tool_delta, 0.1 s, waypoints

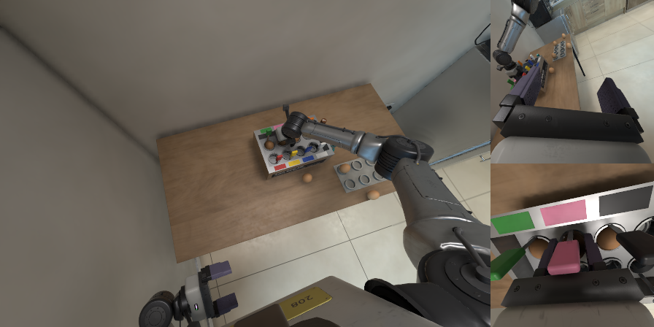R 170 784 413, -7 97 23, 96 0 29, 38. L -43 589 -123, 94 18 28, 15 54 -83, 94. Base. Camera 900, 0 94 34, 100 0 0

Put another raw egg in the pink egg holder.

R497500513500500500496 L499500500500500500500 B500500500
